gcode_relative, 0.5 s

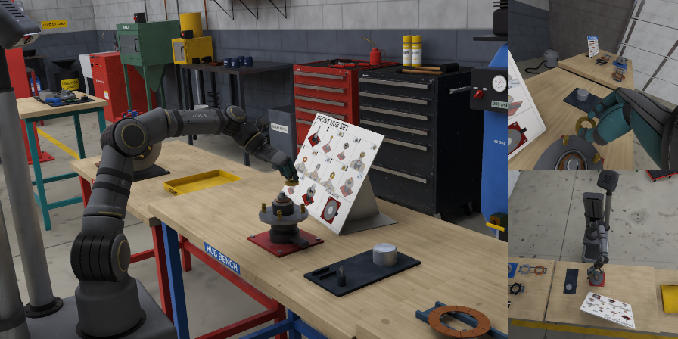R 586 86 193, 50 4 -87, 8 -100 0, 13, tips 13 20 104, 13 54 105, 6 37 53. Base. Camera -144 -1150 639, 43 86 -28, 88 -47 -7

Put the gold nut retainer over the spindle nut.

G91 G1 X-3.7 Y27.9 Z-17.0 A0.0 B0.0 C0.0 S0.0
M100 (middle) 0.1 0.0 1.2
